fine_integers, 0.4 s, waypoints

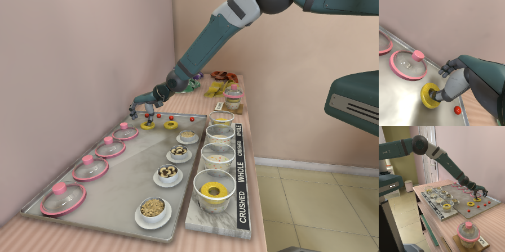R 575 569 31, 18 20 -96, 66 70 27, 52, tips 15 13 124, 24 80 125, 7 80 125. Base. Camera -175 596 375, 85 -26 -46, -30 -95 -2
57549,56949,3143,11158,28052,3834,5247,1525,1291,12441,2374,8035,12503,665,8043,12510,0,0,0

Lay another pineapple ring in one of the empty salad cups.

57385,56717,4591,11221,28197,3447,5284,1529,1272,12441,2367,8083,12489,658,8089,12501,-17,0,3
